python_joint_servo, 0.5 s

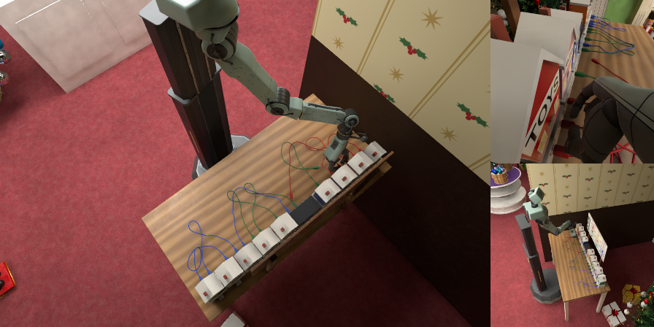R joints -31 26 55 -34 -90 156, 624 159 41, 47 0 -88, -36 -91 -19, 4, tips 18 40 127, 27 72 131, 8 54 76, -13 51 68. Torso joints 788. Base. Camera 637 -549 1485, -26 28 -92, 80 60 -4
arm.servo_j([-0.540, 0.450, 0.953, -0.585, -1.574, 2.727])
arm.gripper.move(0.004)
arm.move_thumb(0.018, 0.040, 0.127)
arm.move_index(0.027, 0.072, 0.131)
arm.move_middle(0.008, 0.054, 0.076)
arm.move_ring(-0.013, 0.051, 0.068)
torso.move(0.788)
base.move(0.000, 0.000, 0.000)

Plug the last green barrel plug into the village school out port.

arm.servo_j([-0.550, 0.396, 1.114, -0.587, -1.669, 2.676])
arm.gripper.move(0.005)
arm.move_thumb(0.021, 0.039, 0.129)
arm.move_index(0.024, 0.075, 0.131)
arm.move_middle(0.008, 0.053, 0.088)
arm.move_ring(-0.013, 0.048, 0.079)
